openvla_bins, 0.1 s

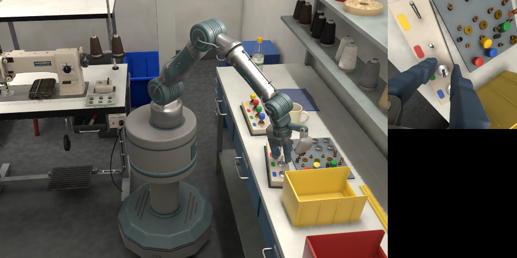R 356 114 1537, 25 77 58, 74 24 -63, 34. Camera 1025, 0 -83 -56

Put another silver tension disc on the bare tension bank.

130 121 125 128 128 128 96
